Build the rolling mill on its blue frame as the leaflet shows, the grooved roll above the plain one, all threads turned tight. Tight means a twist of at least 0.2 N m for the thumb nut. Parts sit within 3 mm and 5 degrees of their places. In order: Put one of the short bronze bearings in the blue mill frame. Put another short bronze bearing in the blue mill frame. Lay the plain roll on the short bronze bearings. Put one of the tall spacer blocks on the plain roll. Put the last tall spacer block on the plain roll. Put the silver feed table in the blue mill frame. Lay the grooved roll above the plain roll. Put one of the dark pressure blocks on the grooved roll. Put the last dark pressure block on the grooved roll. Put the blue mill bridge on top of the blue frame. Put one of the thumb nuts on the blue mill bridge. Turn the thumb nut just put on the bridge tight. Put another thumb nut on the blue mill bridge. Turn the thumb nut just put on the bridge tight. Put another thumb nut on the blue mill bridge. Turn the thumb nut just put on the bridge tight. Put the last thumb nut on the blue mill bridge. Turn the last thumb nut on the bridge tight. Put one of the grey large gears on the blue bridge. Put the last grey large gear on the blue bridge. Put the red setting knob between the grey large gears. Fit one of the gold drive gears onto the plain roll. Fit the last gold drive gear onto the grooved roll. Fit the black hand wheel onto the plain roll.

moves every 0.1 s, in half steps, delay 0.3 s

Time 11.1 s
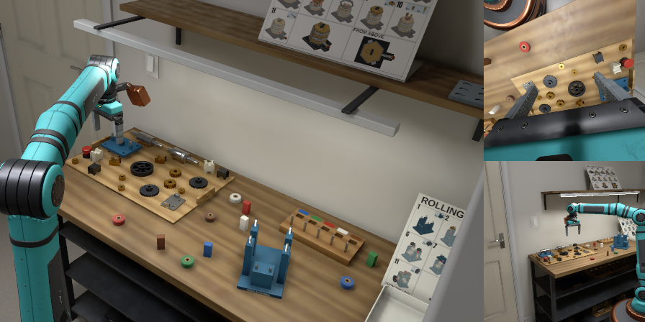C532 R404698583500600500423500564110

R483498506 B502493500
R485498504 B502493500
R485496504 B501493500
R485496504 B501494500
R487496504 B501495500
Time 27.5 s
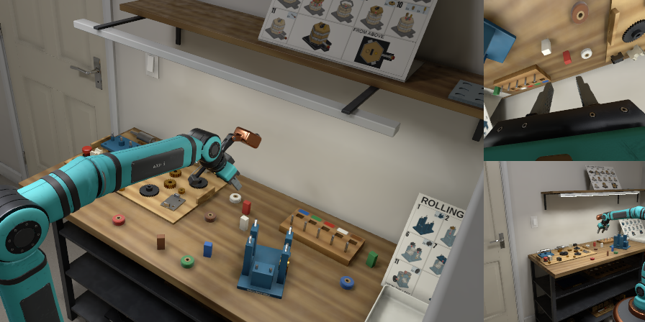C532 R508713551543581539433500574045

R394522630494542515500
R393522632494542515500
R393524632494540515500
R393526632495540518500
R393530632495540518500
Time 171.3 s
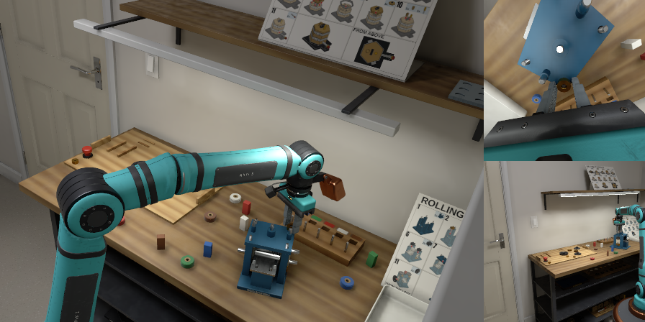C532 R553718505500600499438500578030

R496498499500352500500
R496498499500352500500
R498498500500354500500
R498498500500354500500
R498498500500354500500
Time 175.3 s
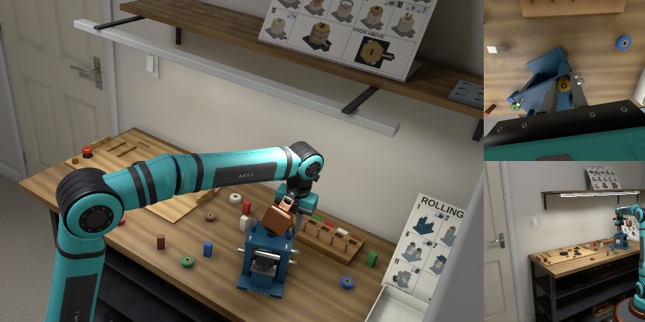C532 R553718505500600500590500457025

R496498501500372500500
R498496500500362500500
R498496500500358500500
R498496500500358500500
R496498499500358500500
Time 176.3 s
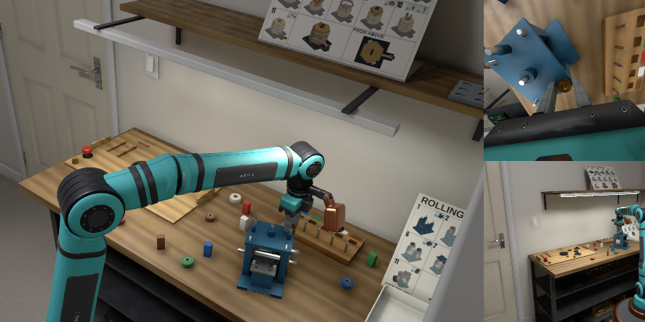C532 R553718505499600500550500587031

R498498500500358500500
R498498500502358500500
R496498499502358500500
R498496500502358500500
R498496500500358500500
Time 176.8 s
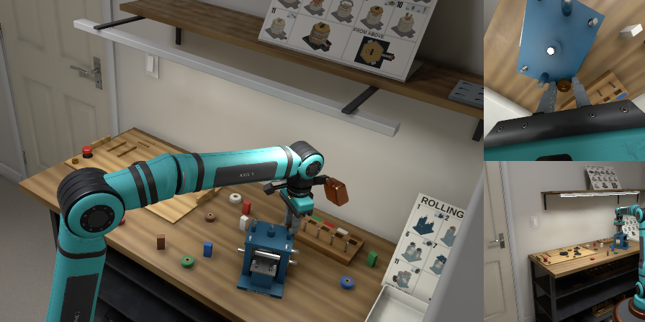C532 R553718505500600499453501588031

R498496500500358500500
R498498500500358500500
R496498499500358500500
R496498499500358500500
R498498500500358500500
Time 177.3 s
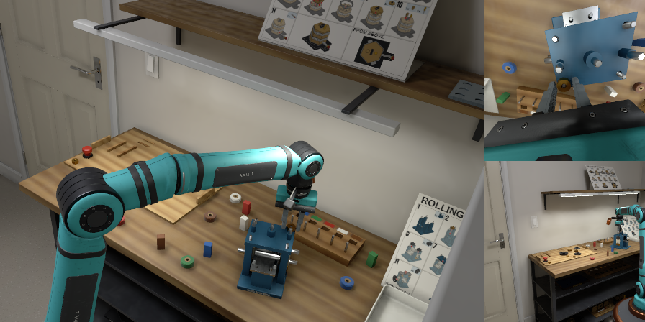C532 R553718505500600500400500506031

R498498500500358500500
R498498500500358502500
R498496500500362502500
R498496500500394502500
R498498500500442500470
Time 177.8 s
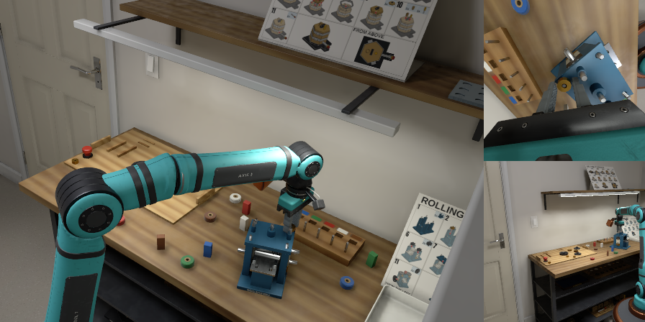C532 R553718505501600500442501419031

R496498499500512500500
R496498499500576500500
R496496499500620500500
R498498500500638500500
R498498500500644500500
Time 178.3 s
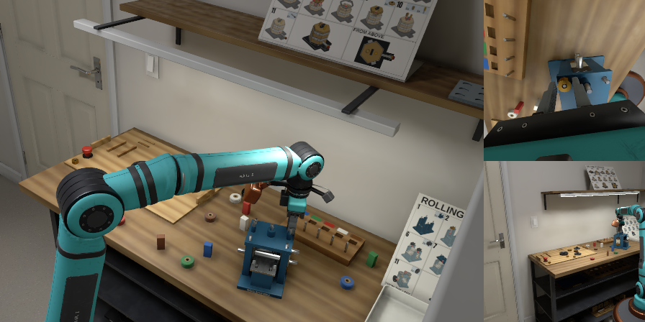C532 R553718505500600500485500401029

R498498500500646500500
R496498499500648500500
R496498499500646500500
R496498499500646500500
R496498499500646500500
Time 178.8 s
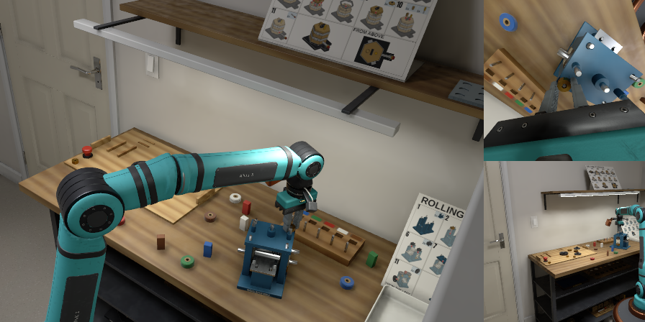C532 R553718505500600500410500457025

R496498499500646500500
R496498499500646500500
R496498499500646500500
R494498499500648500500
R494498499500648500500
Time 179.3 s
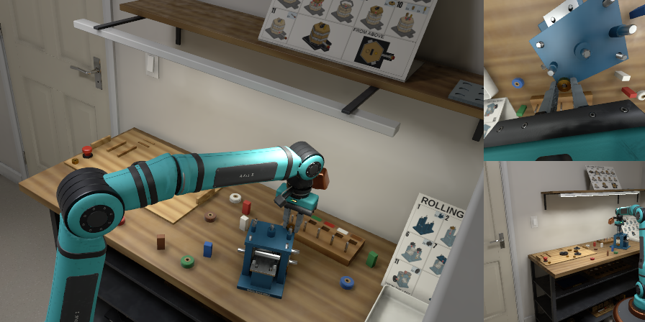C532 R553718505500600500417500556025

R494498499500646500500
R494498499500646502500
R494498499500646502500
R494498501500646502500
R494498501500646500500
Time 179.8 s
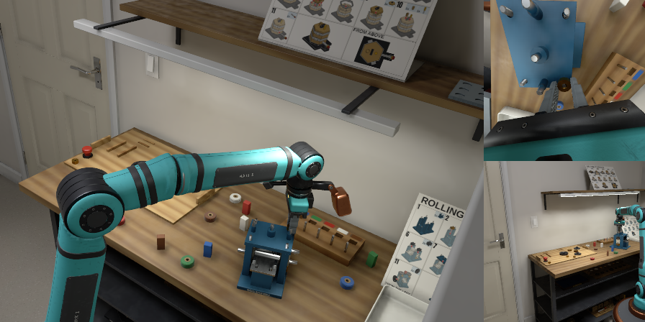C532 R553718505500600500507500600025

R494498501500646500500
R496498501500646500500
R496498501500646502500
R496498501502614500500
R496498501502568500500
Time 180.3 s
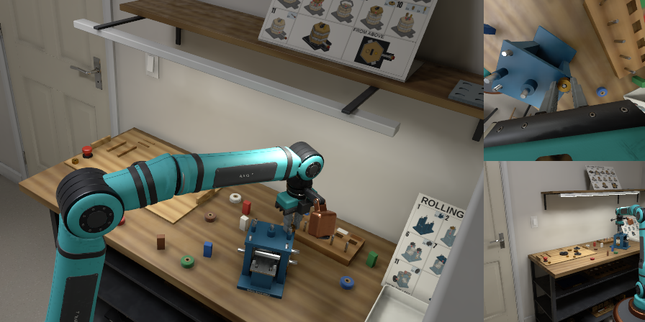C532 R553718505500600500590500544025

hold
hold
hold
hold
R496498501500480502510
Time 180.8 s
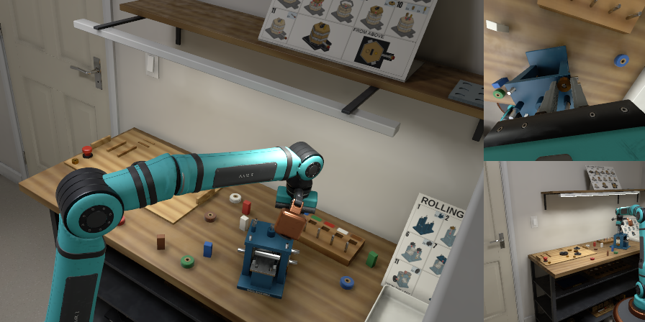C532 R553718505500600500599500485025

R496498501500464502506
R498496502500464500500
R498496500500478500469
hold
hold
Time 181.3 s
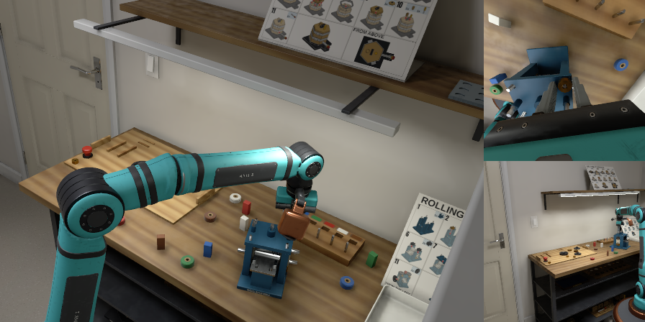C532 R553718505500600500600500495031

hold
R496496499500506500500
R496496499500542500500
R496496499500580500500
R496496499500590500500
R496496499500580500500
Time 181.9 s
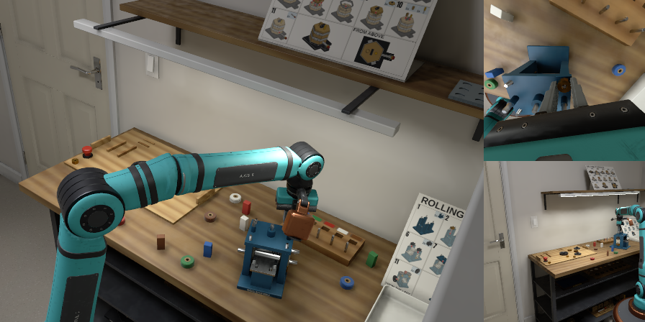C532 R553718505500600500600500501024

R496496499500558500500
R496496499500542500500
R496496499500526500500
hold
R496496499500508500500
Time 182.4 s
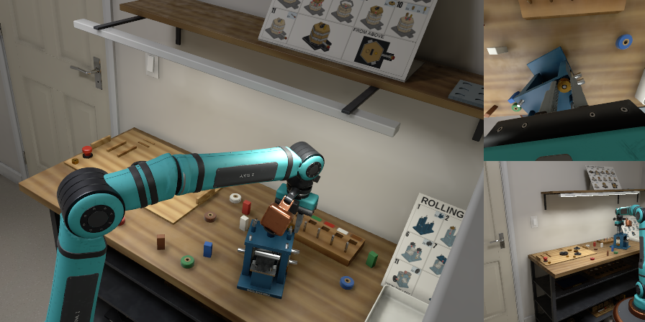C532 R553718505500600500588500453024

hold
hold
hold
R496496499500502500510
R496496499500502500507
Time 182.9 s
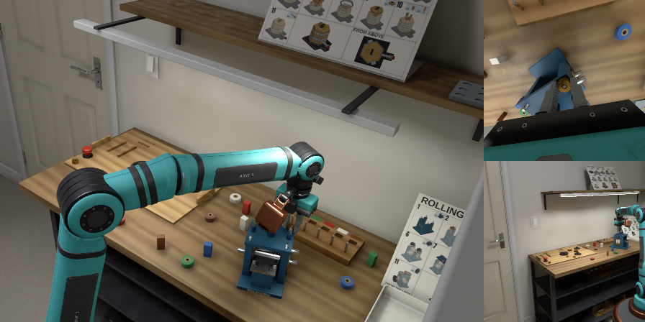C532 R553718505500600500583500444024

hold
hold
R498488502
R498470502
R487446506500494500500
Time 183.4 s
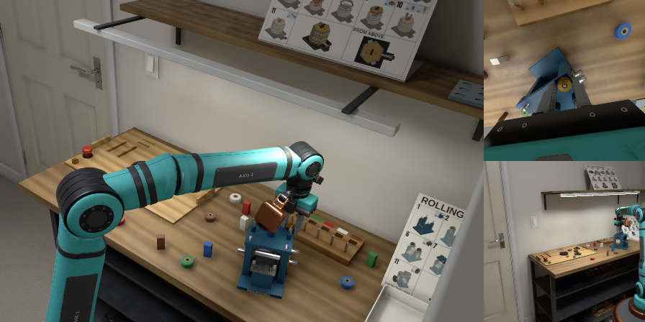C532 R553718505500600500582500443031

R472426514500480500500
R443426530500456500500
R407444551500428500500
R379468569500406500500
R359486578502394500500
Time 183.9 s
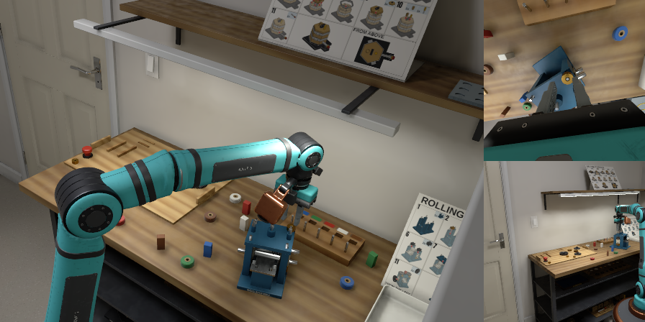C532 R551710507500600500585500448031

R352498583502388500512
R350508583502386500500
R350516583500384500500
R352522583500384500500
R352528583500386500500
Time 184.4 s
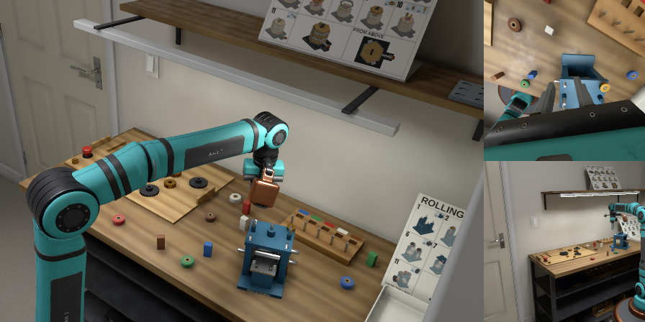C532 R526705521500600500599500513044

R352532583502386502500
R352532583502386502500
R352532583502384502500
R352532583502384500500
R352532583502386500500
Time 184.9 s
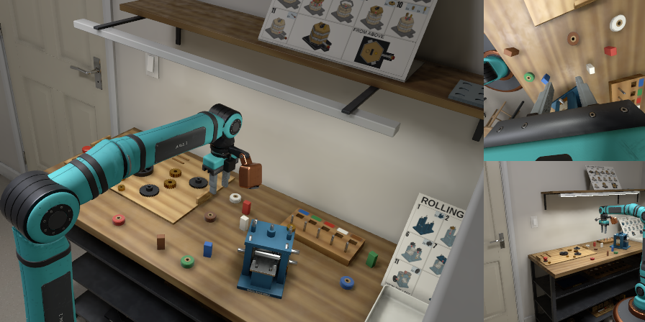C532 R496710538500600499558501581043

R350532583502386502500
R352532583502386502500
R352534583502386502500
R352538583502386502500
R352544583502386502500
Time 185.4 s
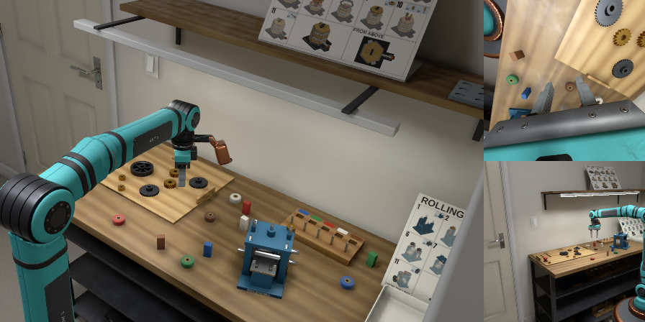C532 R465717555501600499480501598043

R354552583502386502500
R357558580502388502500
R361564578502392502500
R374566570502402502500
R392564561502416502500
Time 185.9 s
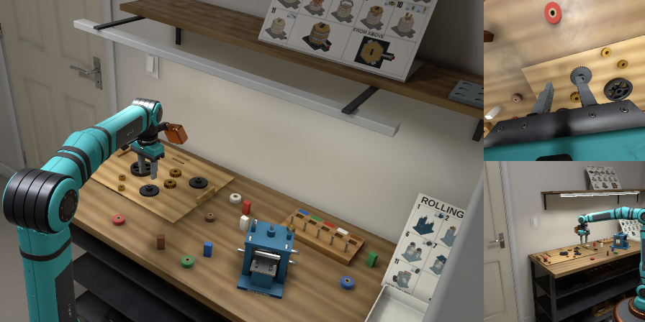C532 R436726571501600499415501552043

R421560543502438502500
R454556525502464502500
R480544511
R493526503
hold
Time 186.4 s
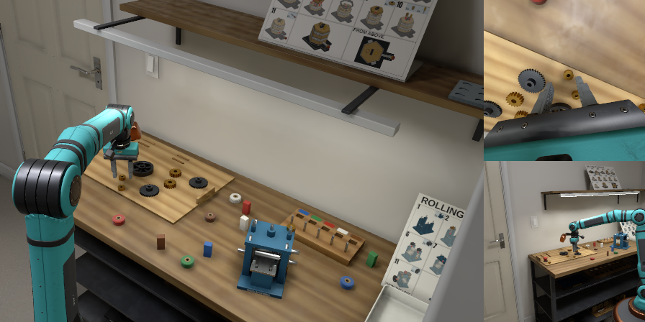C532 R413739584501600500400501493043

R500502498500500500500
hold
R500498498
hold
hold
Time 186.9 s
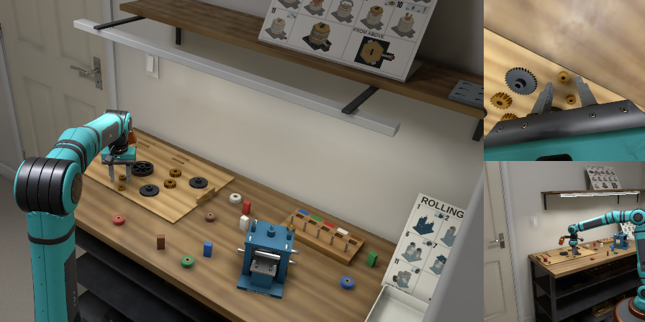C532 R411744585500600500401500489043

R503498496
hold
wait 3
R501516496
R501532496
R503542496
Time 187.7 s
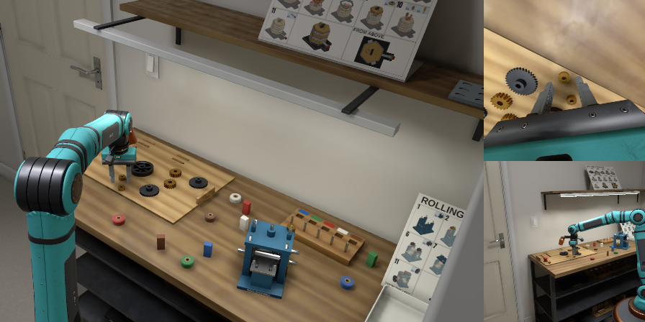C532 R411744585500600500401500489043

R502538498
R500524498
R500512498500500500460
R498502498502500500460
R500498498502500500460
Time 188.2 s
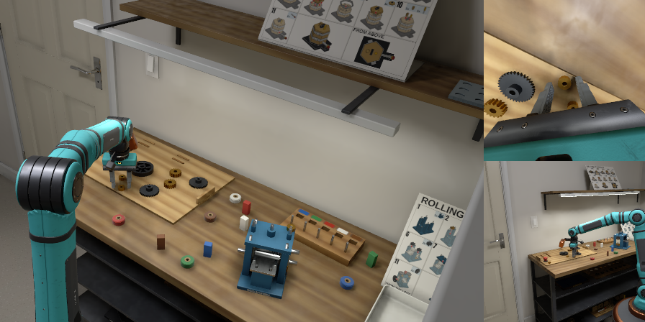C532 R412751585500600500401500489043

R500496498500500500476
R500494498500500500500
R500480498
R503460494
R517438482500492500500
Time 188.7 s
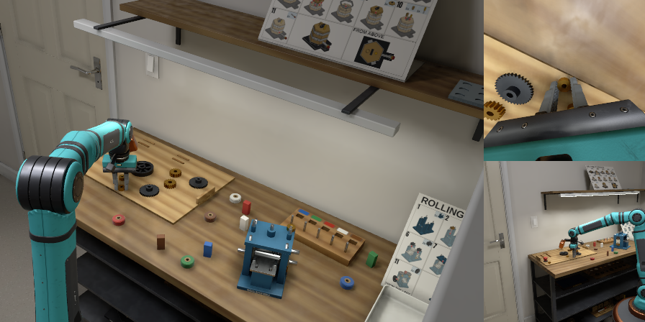C532 R412752585500600500401500489024

R538422465500484500500
R565416443500470500500
R588412424500460500500
R604414410500454500500
R611418403500452500500
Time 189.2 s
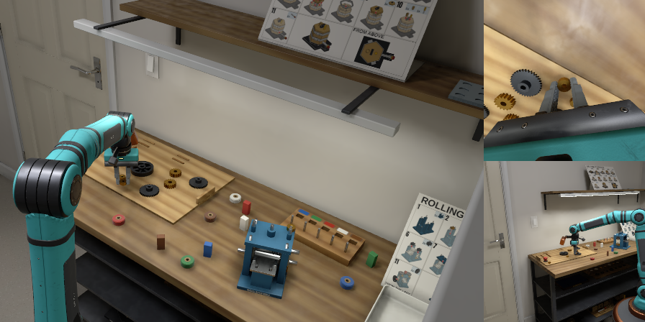C532 R415742582500600500401500484024

R614426400500450500500
R618432398498448498500
R621440395498446498500
R623446393498444498500
R623448393498444500500
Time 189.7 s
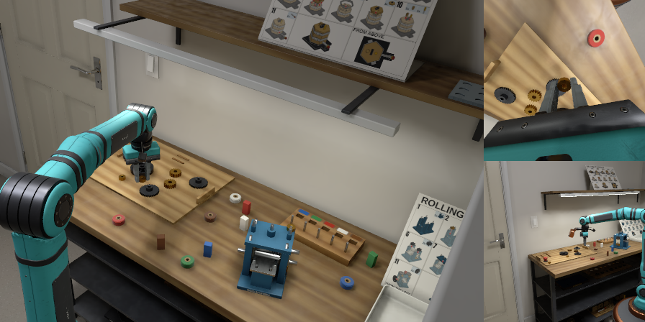C532 R436726564499600501412500453024

R623448393498446500500
R623450395498446498500
R623450393498446498500
R623450393498446498500
R623450393498446498500
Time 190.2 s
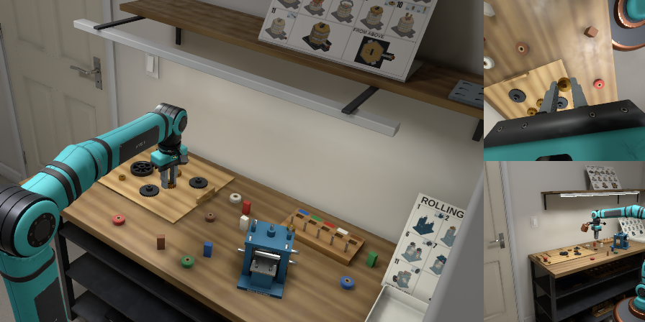C532 R461715544499600500437500423024

R623450393498444498500
R623452393498444498500
R625458393498444498500
R625466391498444498500
R627476392498444498500
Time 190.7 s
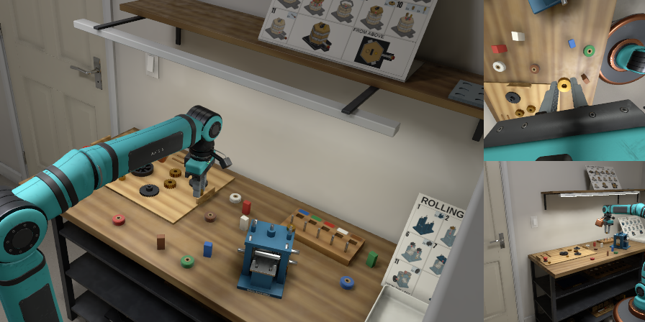C532 R487705523499600501471501404024

R625486391498446498500
R616498400496450497500
R598508415496458497500
R565520441496470497500
R535530467
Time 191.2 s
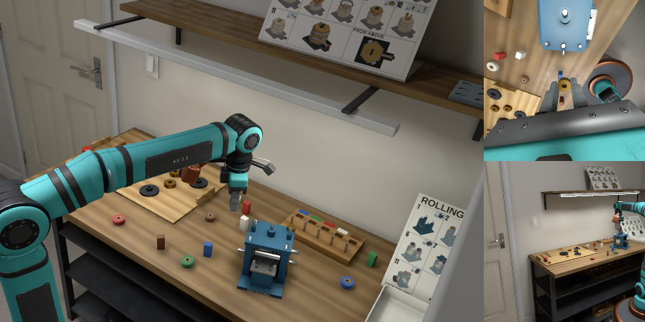C532 R512700502499600501510501401024

R514526488
R505516497500498500500
hold
hold
hold
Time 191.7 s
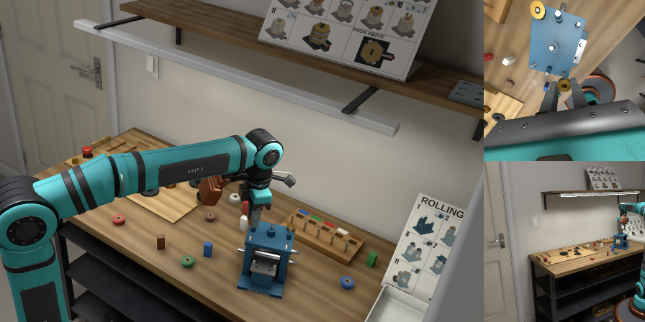C532 R523704492500600500527500404024

hold
hold
hold
R496498501
hold
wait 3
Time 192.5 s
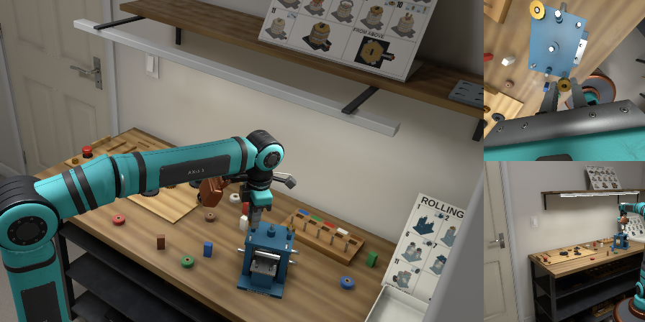C532 R523705492500600500527500404024

R498512500
R496526499
R496542499
R496546497
R498542498
R498532498
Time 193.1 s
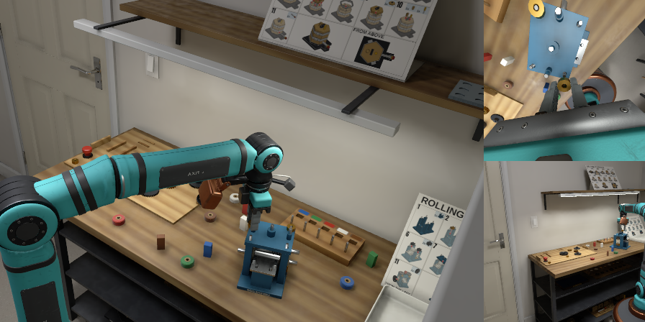C532 R523708493500600500527500404024

R498526500
R498520500
R498512500
hold
hold
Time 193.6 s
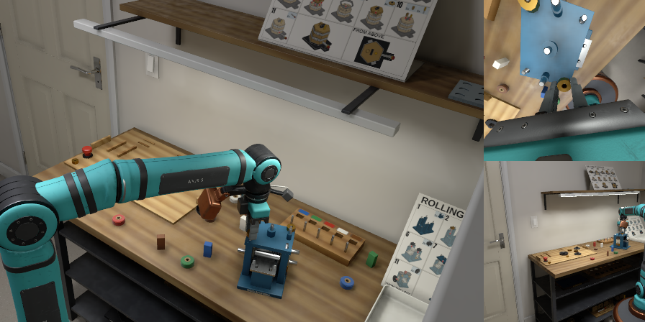C532 R523716492500600500527500404024

hold
R498498500500546500500
R498498500500590500500
R498498498500626500500
R498498498500638500500
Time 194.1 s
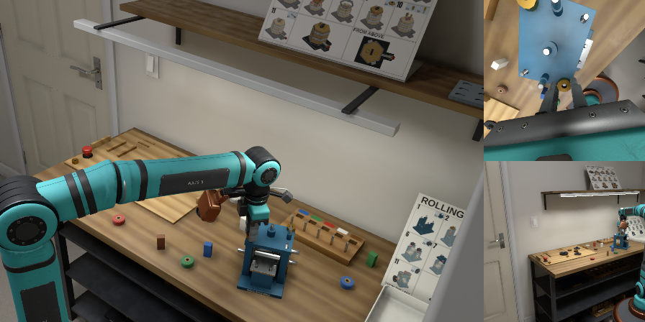C532 R523717493500600500526500403024

R498498498500642500500
R498498498500644500500
R498500498500644500500
R496500497500644500500
R496500497500644500500
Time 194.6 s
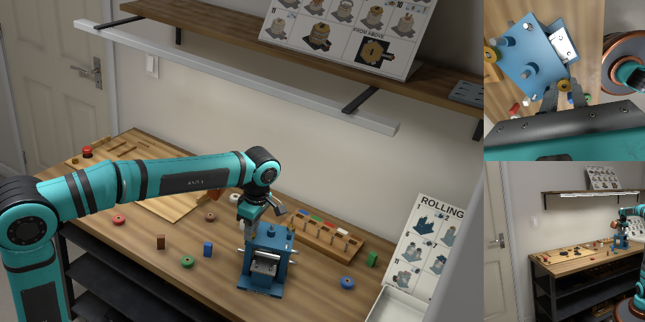C532 R523717493500600500442500419024

R496500497500644500500
R496500497500642500500
R496500497500642500500
R496500497500642500500
R496500497500644500500
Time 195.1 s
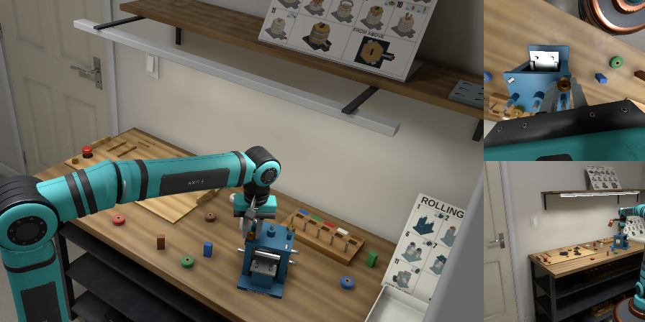C532 R523717493500600500400500508024

R496500497500644500500
R496500497500644502500
R496500497500644502500
R494500497500644502500
R494500497500644500500
